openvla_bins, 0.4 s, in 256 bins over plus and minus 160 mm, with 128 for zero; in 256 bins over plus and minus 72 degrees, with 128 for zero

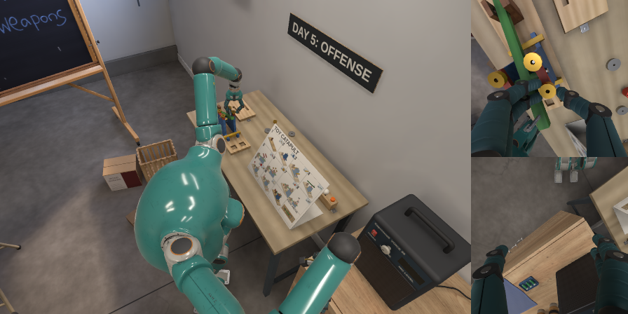R 252 366 830, 0 66 75, 12 -75 65, 126, tips 0 -75 146, 12 74 147, -12 74 147. L -10 -261 1599, -3 66 75, 100 3 1, 21, tips 0 18 144, 12 -20 146, -12 -18 145. Base. Camera 1204, -1 -66 -75

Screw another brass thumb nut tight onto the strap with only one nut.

128 128 128 128 128 128 255 128 128 128 128 128 128 128 128 128 128 129 128 128 140 141 39 128 127 128 128 130 128 128 127 129 128 128 128
